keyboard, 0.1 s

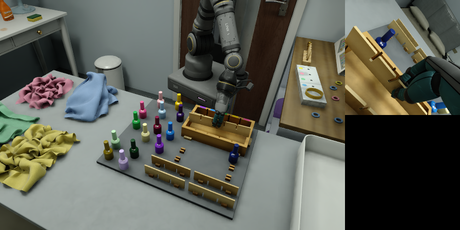R 172 580 659, -6 100 1, -40 -2 -91, 0, tips 13 34 105, 18 47 105, 3 47 105. Base. Camera 1439, 1 64 77, 100 -1 0

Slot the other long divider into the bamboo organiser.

> f1 x1
